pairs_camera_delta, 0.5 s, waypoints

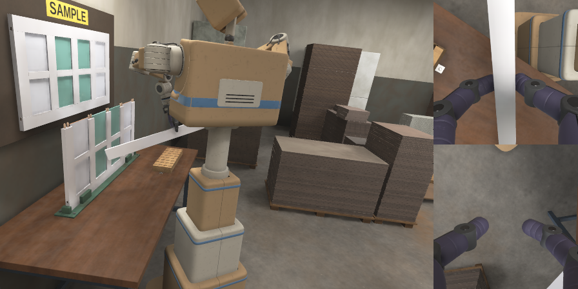R 124 -151 1545, -11 95 29, -95 -19 25, 32, tips 0 -25 146, 0 24 147. L -231 -84 1529, 23 93 27, 51 12 -85, 11, tips 0 14 145, 0 -14 146. Base. Camera 1453, 11 -95 -30

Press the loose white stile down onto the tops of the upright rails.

R: position x=+0 y=+0 z=+0 thumb thumb_x=+0 thumb_y=+1 thumb_z=-1 index index_x=+0 index_y=+0 index_z=+0 | L: position x=+0 y=+0 z=-1 rotation rx=+0.0 ry=+0.0 rz=-0.1 grip=-10 thumb thumb_x=+0 thumb_y=-30 thumb_z=-17 index index_x=+0 index_y=+43 index_z=-32 | base forward=+0 left=+0 turn_left=+0.0
